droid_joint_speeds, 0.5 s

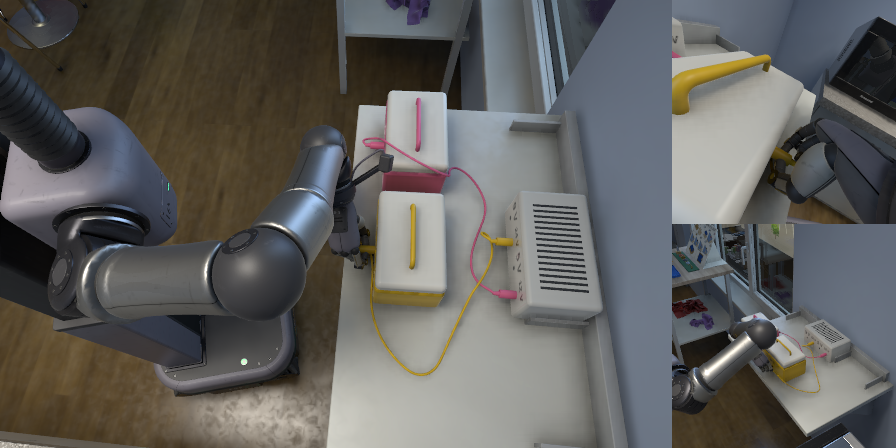R joints 124 22 51 115 96 97 15, 440 -123 25, 38 -13 -92, -31 -95 0, 2, tips 14 29 89, 15 48 91, 6 38 52, -8 36 47. Torso joints 733. Base. Camera 368 -395 746, 4 42 -91, 99 -17 -4

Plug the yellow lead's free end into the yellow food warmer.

[0.01, 0.00, 0.01, 0.05, 0.02, 0.00, 0.05, 1.00, 0.000, 0.000, 0.000, 0.000, 0.000, 0.000, 0.000, 0.000, 0.000, 0.000, 0.000, 0.000, 0.000, 0.000, 0.000, 0.000]
